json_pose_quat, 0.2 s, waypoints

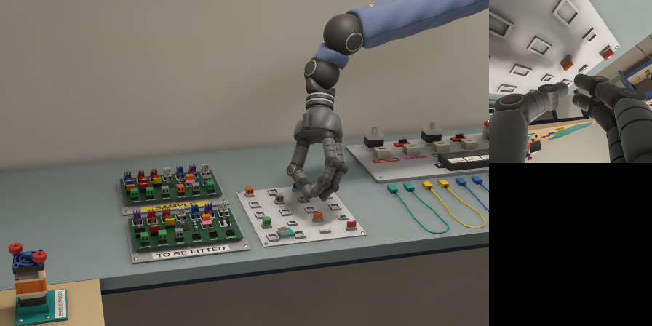R 685 -145 67, -25 60 -76, -94 4 35, 6, tips 0 -14 176, 15 14 177, -15 14 177. Base. Camera 7 1234 774, 48 -79 -39, -85 -52 -1
{"arm": {"position": [0.685, -0.145, 0.067], "rotation": [0.104, -0.606, 0.715, 0.333], "gripper": 0.006, "thumb": [0.000, -0.014, 0.176], "index": [0.015, 0.014, 0.177], "middle": [-0.015, 0.014, 0.177]}, "base": [0.000, 0.000, 0.000]}

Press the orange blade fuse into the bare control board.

{"arm": {"position": [0.682, -0.143, 0.067], "rotation": [0.121, -0.507, 0.813, 0.260], "gripper": 0.000, "thumb": [0.000, -0.006, 0.173], "index": [0.015, 0.008, 0.175], "middle": [-0.015, 0.008, 0.175]}}
